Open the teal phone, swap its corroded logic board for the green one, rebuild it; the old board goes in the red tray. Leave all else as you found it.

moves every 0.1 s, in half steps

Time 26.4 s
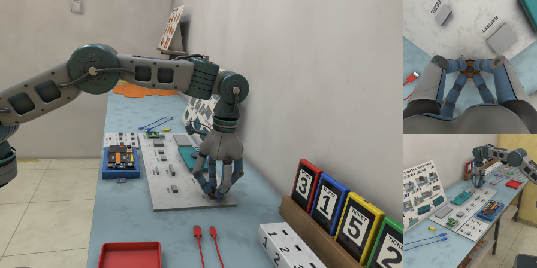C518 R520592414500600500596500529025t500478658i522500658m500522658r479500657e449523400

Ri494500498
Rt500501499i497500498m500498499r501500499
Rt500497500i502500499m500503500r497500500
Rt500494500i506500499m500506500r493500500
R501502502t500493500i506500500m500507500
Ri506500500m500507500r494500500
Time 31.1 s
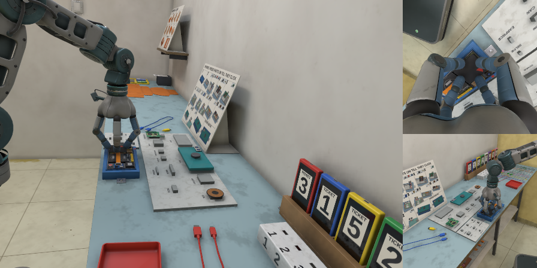C518 R442588460500600500596500529035t500474657i529500658m500528657r471500657e405494405

Rt500505500m500501500
Rt500505500m500501500r499500500
Rt500505500
Rt500501500i499500500m500499500
Rt500503498i494500498m500494498r505500498
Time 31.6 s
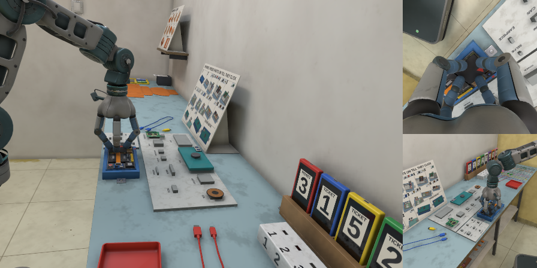C518 R442588460500600500596500529030t500479658i529500658m500529658r471500657e405494405

Rt500505497i489500496m500489496r510500496
Rt500508496i486500495m500486495r512500495
R500500500i487500495
hold
R500498500
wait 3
R500496500
hold
hold
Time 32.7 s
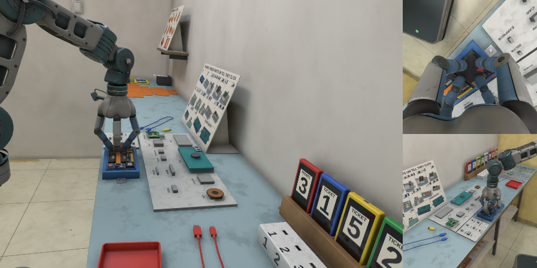C518 R442588460500600500596500529030t500479657i529500658m500528658r472500657e405493405

R500498500
R500498500
R500496500
R500496500
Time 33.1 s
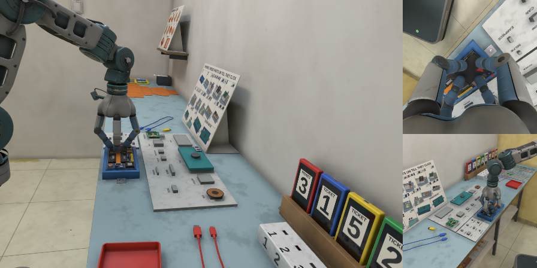C518 R442587460500600500596500529030t500479657i529500658m500528658r472500657e405493405

R500492500
R500488500
R500484500
R500482500
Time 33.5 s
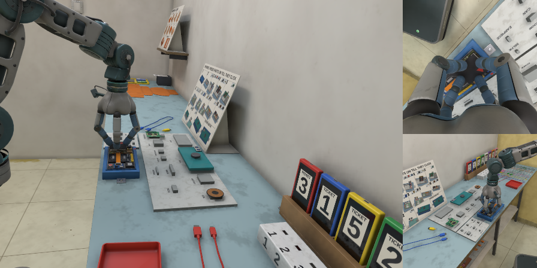C518 R442585460500600500596500529030t500479657i529500658m500528658r472500657e404493404

R500488500
hold
hold
R509494511t500507497i488500495m500488495r511500496
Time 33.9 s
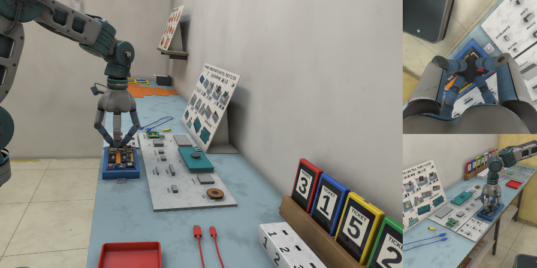C518 R442583460500600500596500529030t500479657i529500658m500528658r472500657e404493404

R522490526t500506497i490500496m500490496r509500497
R539494550t500505498i491500497m500491497r508500498
R557498572t500504498i492500497m500492497r507500498
R573500588i493500498m500493498r506500498e556542586
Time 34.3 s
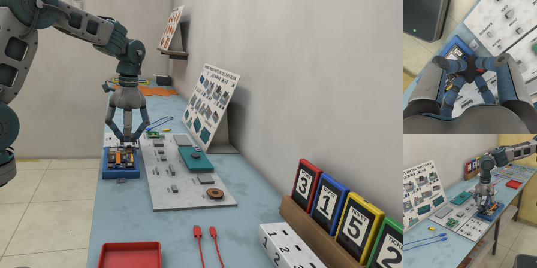C518 R450582470499600500596501529030t500479657i528500658m500528658r472500657e410496413

R581500597i494500498m500494498r505500498
R579506595t500503499i495500498
R570514587r504500498
R547528560m500495498
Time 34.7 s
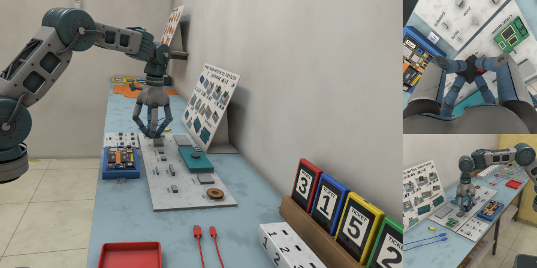C518 R466583490499600500596501529029t500479657i528500657m500528657r472500657e422507434

R526536531
R510532512i496500498
R504522505
R500514500
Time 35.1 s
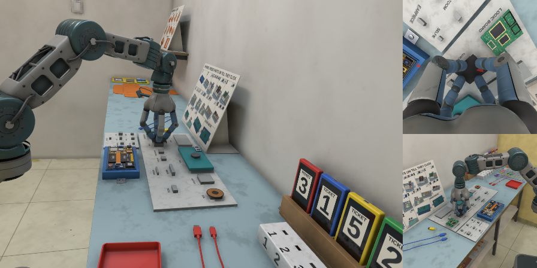C518 R469589494499600500596501529029t500479657i528500657m500528657r472500657e425511439

R499510498
R499506498
R500504500
R500502500
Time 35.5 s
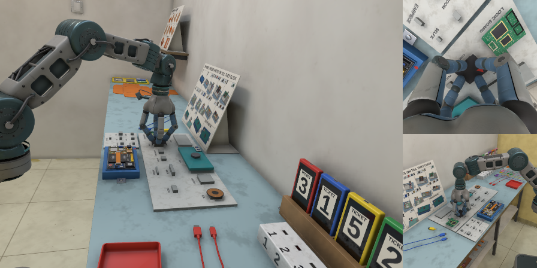C518 R469591494500600500596500529029t500479657i528500657m500527657r472500657e425511438

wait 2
Rt500501499i497500499m500496499r503500499
Rt500496500i500500499m500500499r500500499
Rt500491500i503500500m500503500r497500500
Rt500489500i504500500m500505500r496500500
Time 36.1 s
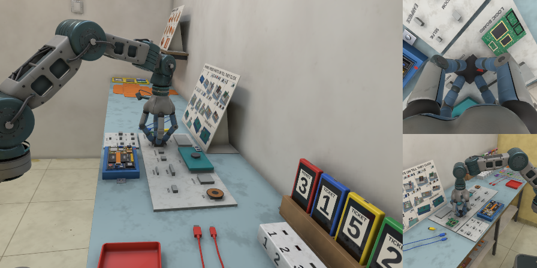C518 R469591494500600500596500529033t500476657i528500657m500528657r472500657e425511439

Rt500492501i504500501m500505501r496500501
Rm500505501r496500501
hold
R500496500r497500501
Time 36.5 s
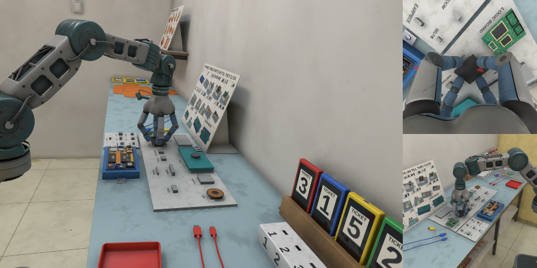C518 R469591494500600500596500529046t500468658i532500657m500533658r468500657e425511438

R499482498m500501500
R496462493m500499500r499500500
R484452474r501500500
R468456449
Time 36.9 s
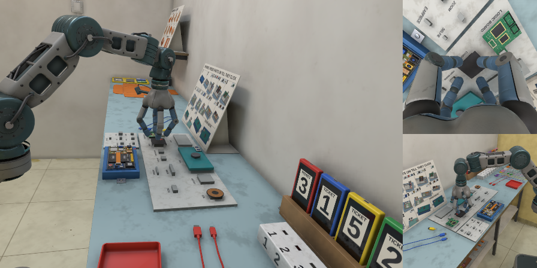C518 R468585492500600500596500529046t500468658i532500658m500533658r467500658e423508436

R453468425
R444484411e457460411
R440496406
R441500404
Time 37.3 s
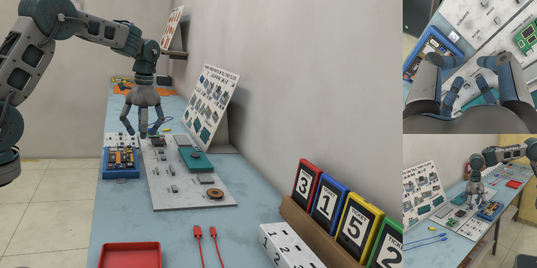C518 R458580476501600501596499529046t500468658i532500658m500532658r468500658e414499418

R444502411
R450502422
R461504441
R474508462
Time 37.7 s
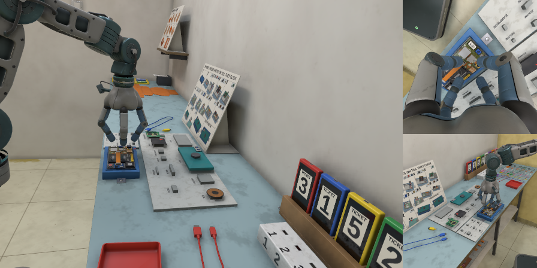C518 R446581457501600501596499529046t500468658i532500658m500532658r468500658e405493402

R486508480
R495504491
hold
hold
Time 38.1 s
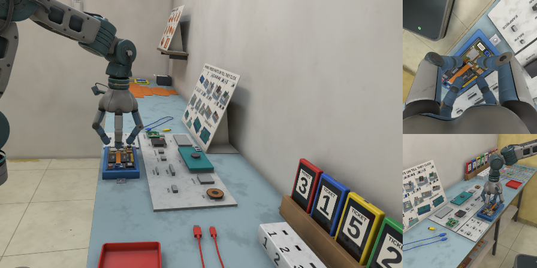C518 R445582454500600500596500529046t500468658i532500658m500532658r468500658e404493400

hold
Rt500497501i505500501m500503501r496500501
Rt500482504i521500504m500518504r479500504
Rt500463505i554500502m500540505r446500502
Rt500450500i578500486m500551500r422500486
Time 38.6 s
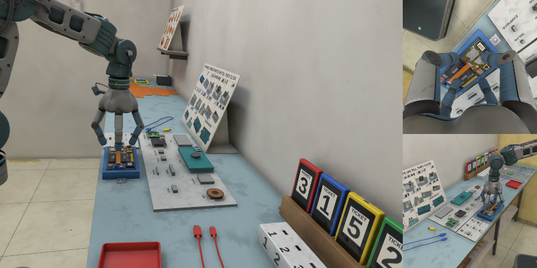C518 R445582455500600500596500529078t500451662i551500662m500547662r449500662e404493400

Rt500456495i565500483m500546496r435500482
Ri539500483
Ri518500488r483500489
Ri511500491r490500492
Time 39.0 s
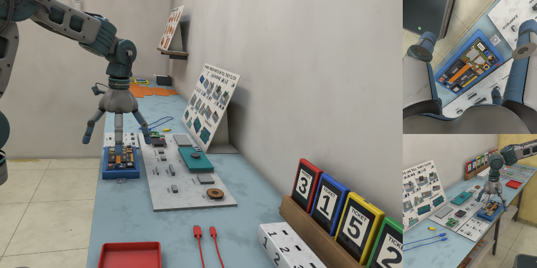C518 R445582455500600500596500529161t500408658i614500647m500591659r386500646e404493400

Ri509500492r492500494
Rt500512500i506500495m500489499r493500495
hold
Rt500512500m500489500
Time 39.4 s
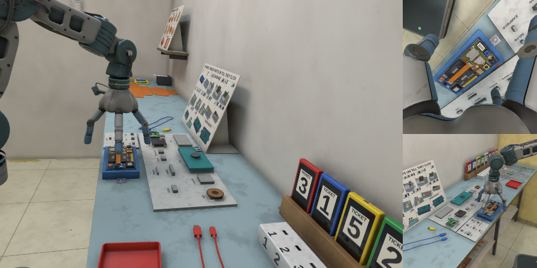C518 R445582455500600500596500529150t500416658i624500638m500585658r376500638e404493400

Rt500511500m500489500
Rt500512500m500488500
Rt500511500m500489500
Rt500511500m500490500
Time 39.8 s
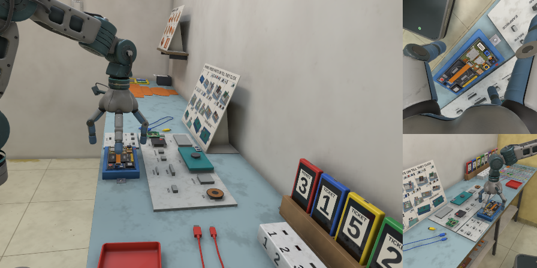C518 R445582455500600500596500529124t500430658i624500638m500572658r376500638e404493400

Rt500511500m500489500
Rt500511500m500489500
Rt500511500m500489500
Rt500512500m500489500
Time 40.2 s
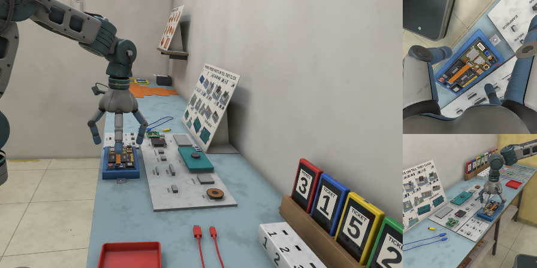C518 R445582455500600500596500529099t500443658i624500638m500561658r376500638e404493400

Rt500512499m500488500
Rt500512489m500488500
Rt500512479m500488491
Rt500513473m500487481
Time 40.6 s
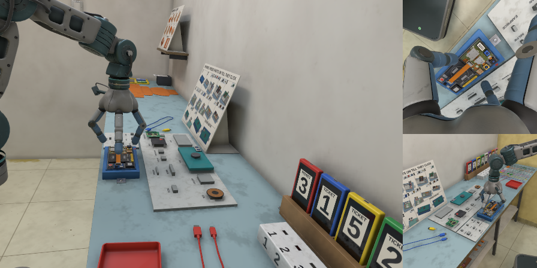C518 R445582455500600500596500529069t500459648i624500638m500547657r376500638e404493400

Rt500511480m500488474
Rt500511489m500488476
Rt500510496m500489485
Rt500513499m500490493
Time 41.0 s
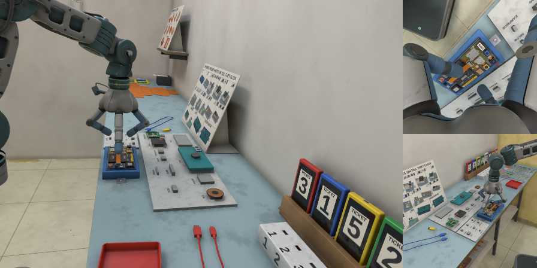C518 R445582455500600500596500529039t500473628i624500638m500531630r376500638e404493400

Rt500512500m500491498
Rt500505500m500487499
Rm500493500
Rt500502499i498500501m500497498r501500501
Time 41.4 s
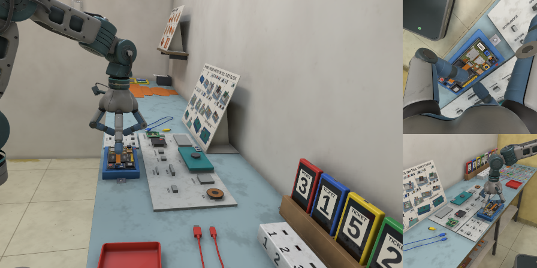C518 R445582455500600500596500529018t500483627i624500638m500519628r376500638e404493400

Rt500502500i499500500m500496500r501500500
Rt500501499i499500500m500498499
Rt500501499i497500503m500496498r503500503
Rt500501500i501500500m500500499r499500499
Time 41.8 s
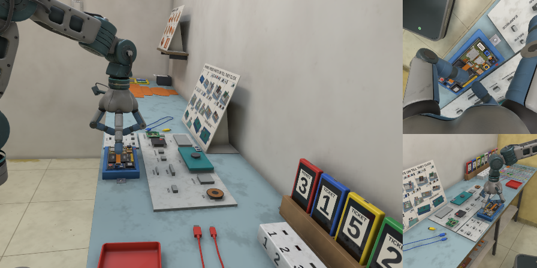C518 R445582455500600500596500529014t500484627i623500638m500517627r377500639e404493400

Rt500502500i501500500m500498499r501500501
Rt500500501m500500501r499500499
Rt500501499i498500502m500498499r502500502
R500506500t500500501i500500499m500500501r499500499
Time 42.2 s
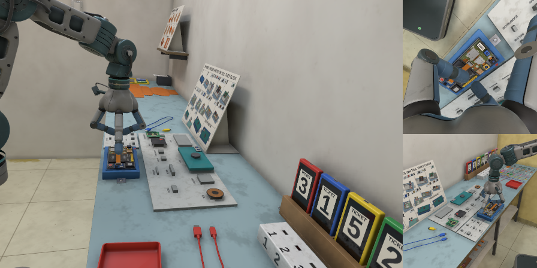C518 R445582455500600500596500529011t500486627i623500639m500515626r378500640e404493400

R500514500497500500500t500501499i499500501m500498499r502500502
R500526500t500502499i495500504m500498499r505500505
R500540500494500499500t500499500i501500499m500499501r499500499
R500544500493500498500t500499501i502500498m500500502r497500497
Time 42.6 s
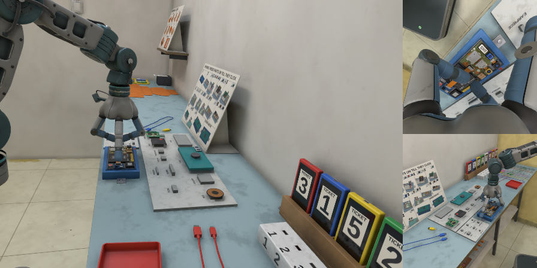C518 R445587454500600498596501529008t500487626i620500642m500514626r380500642e405494403

R500538503495500497500
R500530500
R500522500
R500516500
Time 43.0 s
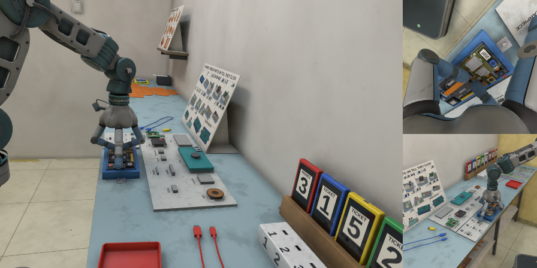C518 R445594455501600495596500529010t500486627i624500638m500515628r376500638e407495406

R500510500500500500500
R500508500
R500506500
hold
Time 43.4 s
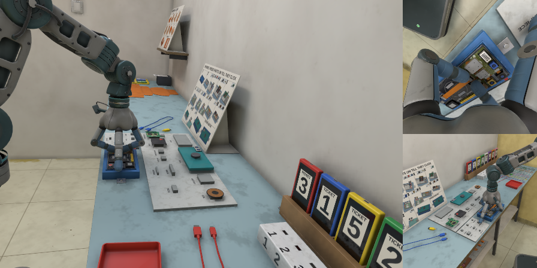C518 R445596455501600495596500529010t500486627i624500638m500515628r376500638e407495407

hold
Rt500505500m500495500
hold
Rt500505500m500495500
Rt500501499m500499498
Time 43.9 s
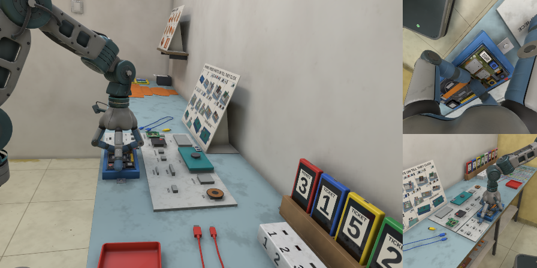C518 R445596455501600495596500529005t500488628i624500638m500513629r376500638e407495407

Rt500502497i497500502m500497496r502500501
Rt500503496i493500506m500495494r506500505
R502502499m500495496r507500506
Ri493500505r507500505
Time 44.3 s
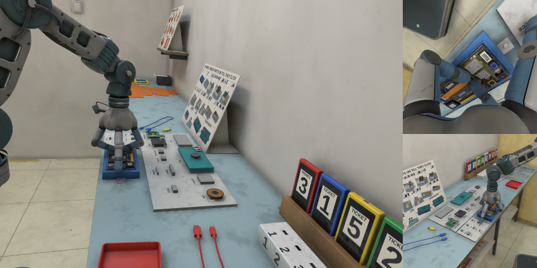C518 R445596455501600495596500529006t500488628i619500642m500513628r380500642e407495407

Ri493500505r507500505
Ri493500505r507500505
Ri493500505r507500505
R500500500i493500505r507500505
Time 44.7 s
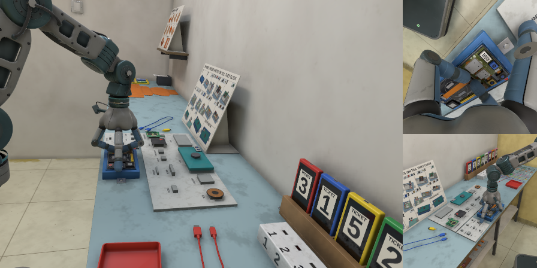C518 R445596455501600495596500529006t500488628i613500647m500512628r382500643e407495407

hold
Rt500503497i493500505r507500505
R502500499
R500500500i493500504
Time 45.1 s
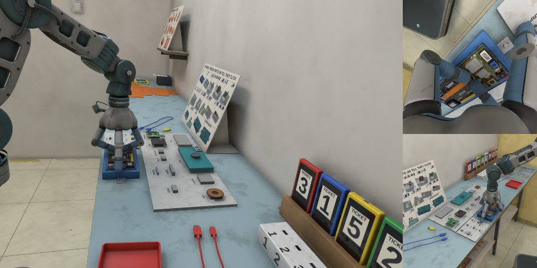C518 R445596454501600495596500529006t500488628i610500649m500512628r383500644e407495407

R500500500i493500504r507500505
hold
R500500500i493500504r507500505
hold
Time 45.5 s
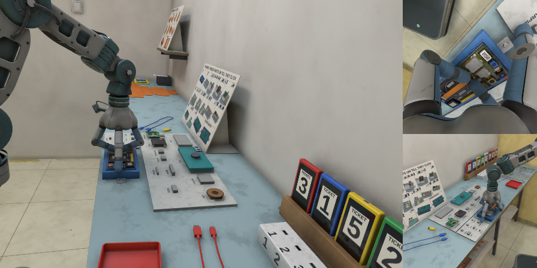C518 R445595454501600495596500528006t500488628i607500651m500513628r384500645e407495407

R500500500i492500504r507500505
R500498500
R500496500
R498492501i493500504m500495495r507500505
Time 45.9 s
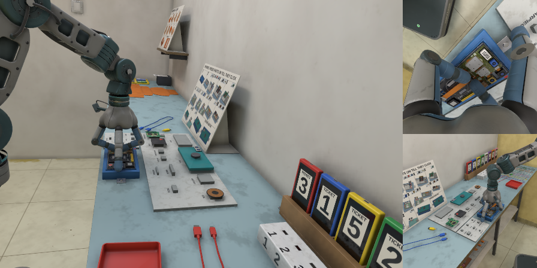C518 R445595454501600496596500528006t500488627i603500653m500513629r386500646e407495406

R500488503
R500484503t500502498i496500502r507500505
R500484500r507500504
R500488500r507500504
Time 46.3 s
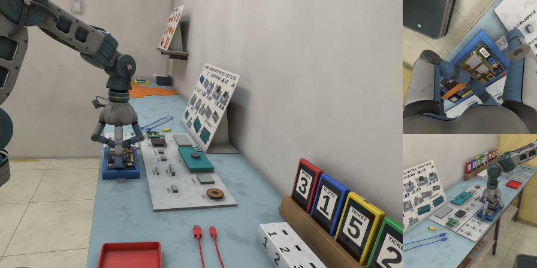C518 R445592454501600495596500529006t500488627i597500656m500512628r393500651e406494405

Rr507500504
Rr507500504
hold
R503500500i501500500m500496496r504500502
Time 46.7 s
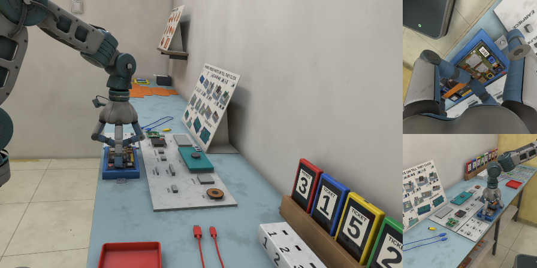C518 R445591454501600495596500529006t500488628i597500656m500512628r398500654e406494405

R513496500t500502499i504500498m500497497r501500500
R530492498i507500497r498500498
R559492495503502500500t500501499i509500495r494500497
R587496495504504502500t500501499i510500494m500498498r492500495
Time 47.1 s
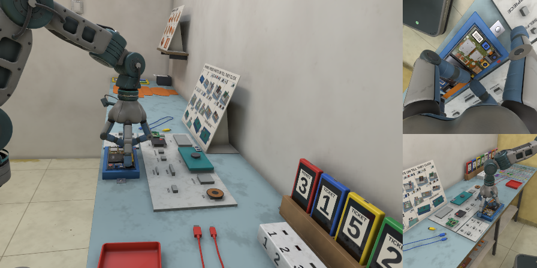C518 R454590454501600496596500528006t500488628i604500652m500512628r395500652e409495406

R611500493504504502500i510500494r491500495
R620502491503504500500i509500494r492500495e568538519
R617506491504504499500i507500495m500499499r493500495
R607514491504504499500i505500496r495500496
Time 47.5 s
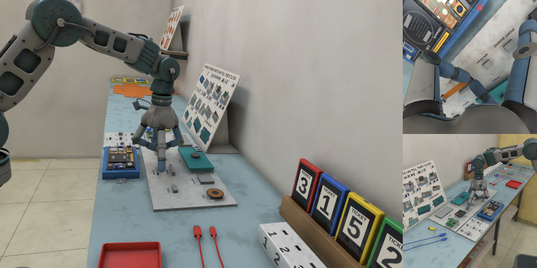C518 R479591453499600499597501525006t500488628i614500646m500512628r386500646e423503411

R573526497i504500497r496500497
R538534499502502499500r497500497
R514530498i503500498r497500498
R506522501
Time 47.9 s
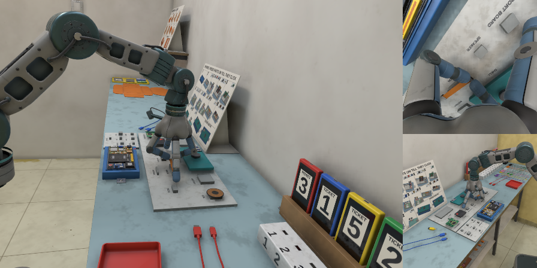C518 R486597452499600500597501524006t500488628i619500643m500512628r381500643e431508414

R500514500
R497510500i502500499
R500506500i502500498r498500498
R500504500
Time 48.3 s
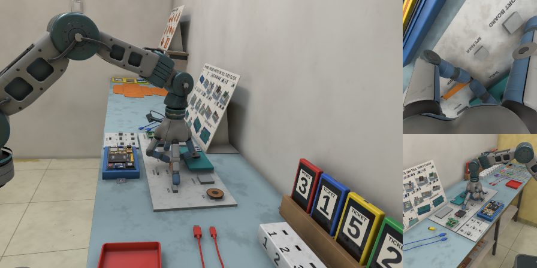C518 R486599452499600500597501524006t500488628i620500642m500512628r380500642e431509414

hold
hold
hold
Rm500499500
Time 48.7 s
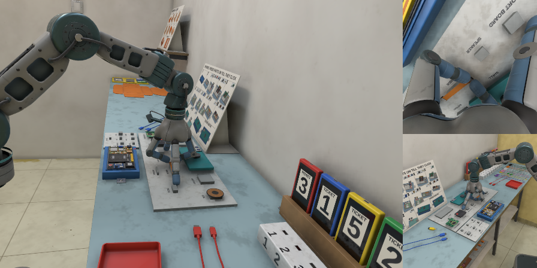C518 R486599452499600500597501524005t500488628i621500641m500512628r379500641e431509414

Rt500499500m500500501
Rt500497500m500502500
hold
hold
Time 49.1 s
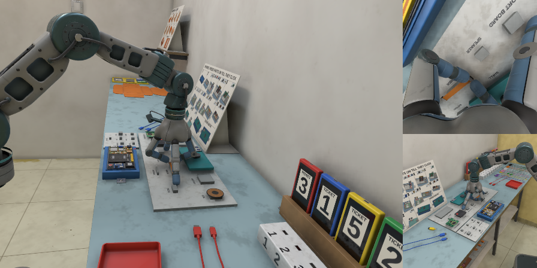C518 R486599452499600500597501524010t500485628i621500641m500514628r379500641e431509414

hold
Rm500501500
R500496500
R498480501500498500500
R496458501500494500500
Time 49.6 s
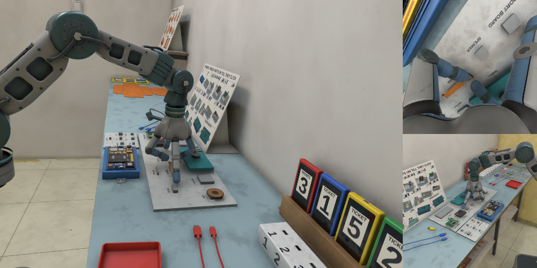C518 R486596453499600500597500525011t500485628i621500641m500515628r379500641e431508414

R485452507499482498500i502500498r498500499
R470460514499464498500r498500498
R459476519496448498500i502500498r498500498
R453490518496440498500i502500498r498500498
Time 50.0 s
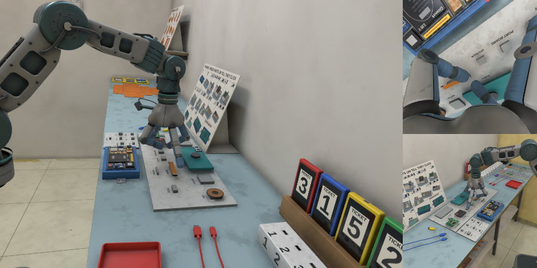C518 R479589455501600499585500552011t500485628i623500639m500515628r377500639e425504413

R451498520496438498500
R451500522496440498500
R451500522496440498500
R450500521497438497500e471492496
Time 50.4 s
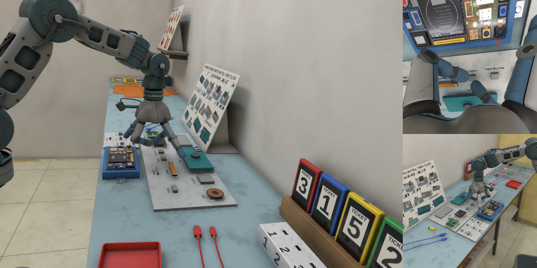C518 R470589459504600497558500581011t500485628i624500638m500515628r376500638e419501414

R451500520497438497500e470494492
R451498520499438496500
R451500522499438496500
R451500522499440496500
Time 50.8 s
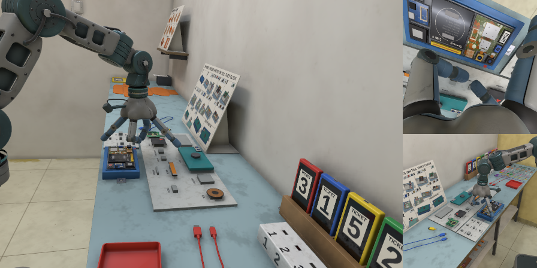C518 R460589464508600499515500599011t500485628i624500638m500515628r376500638e412499412

R454500520499442496500
R459502519500448497500
R467504514500460497500
R479508509499474498500
